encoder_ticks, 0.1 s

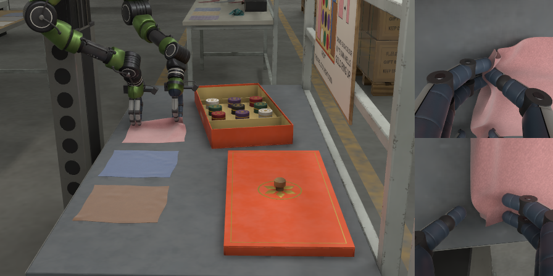R joints -28 -38 101 46 -53 90, 155 -113 828, 0 -1 -100, 3 -100 1, 42, tips 0 -30 145, 12 29 146, -12 29 146. L joints -50 -2 78 32 -48 125, 304 -109 838, 0 1 -100, 3 -100 -1, 0, tips 0 9 145, 12 0 146, -12 -1 147. Torso joints 820. Base. Camera 672 -2089 1480, -12 93 -34, 99 12 -2
1732,1616,3192,2566,1447,3077,42,0,-30,145,12,29,146,-12,29,146,1482,2021,2932,2417,1506,3471,0,0,9,145,12,0,146,-12,-1,147,820,0,0,2048

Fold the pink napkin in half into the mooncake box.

1735,1624,3171,2574,1455,3062,43,0,-30,145,12,30,146,-12,30,146,1482,2021,2932,2417,1506,3471,0,0,-16,131,12,19,135,-12,19,135,820,0,0,2048
